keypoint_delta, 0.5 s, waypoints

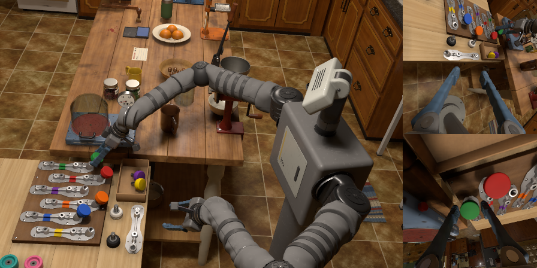R -298 1323 1370, -52 86 -1, -8 -6 -99, 56. L 10 1224 1010, -52 70 48, 27 -40 87, 53. Camera 1346, 6 65 76, 100 -9 0

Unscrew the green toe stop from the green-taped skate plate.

R501500496472480483525517531
